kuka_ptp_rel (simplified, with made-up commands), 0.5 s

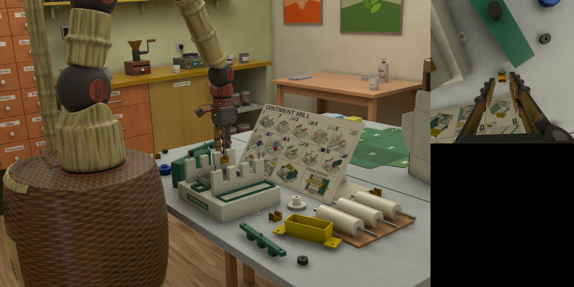R joints -20 15 40 97 0 28 26, 500 168 769, 0 0 -100, 11 99 0, 34. Torso joints 150. Base. Camera -219 -1152 1254, 44 85 -28, 88 -47 -6

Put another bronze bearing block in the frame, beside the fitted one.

PTP_REL {A1 0.05, A2 2.55, A3 1.17, A4 -1.26, A5 -0.07, A6 -2.34, A7 0.03}
GRIP(8.6)
